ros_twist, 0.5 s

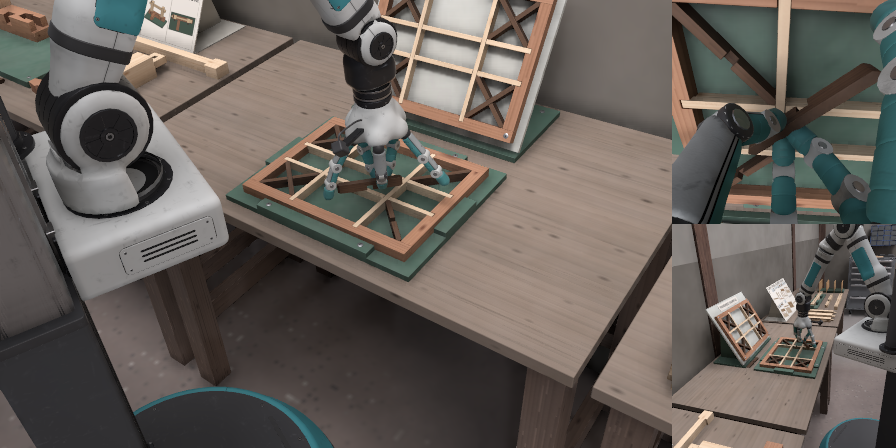R 472 14 74, 4 -1 -100, 47 88 1, 5, tips 0 -11 147, 89 -29 145, 6 8 147, -6 8 147, -100 -32 140. Base. Camera -15 -822 769, 33 70 -63, 87 -48 -8

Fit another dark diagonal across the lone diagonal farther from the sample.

twist: {linear: {x: 0.008, y: -0.121, z: -0.015}, angular: {x: -0.01, y: 0.00, z: 0.18}}
gripper: {position: 0.004}
thumb: {thumb_x: 0.000, thumb_y: 0.000, thumb_z: 0.000}
index: {index_x: 0.000, index_y: 0.000, index_z: 0.000}
middle: {middle_x: 0.000, middle_y: 0.000, middle_z: 0.000}
ring: {ring_x: 0.000, ring_y: 0.000, ring_z: 0.000}
little: {little_x: 0.000, little_y: 0.000, little_z: 0.000}
cmd_vel: {linear: {x: 0.000, y: 0.000}, angular: {z: 0.000}}
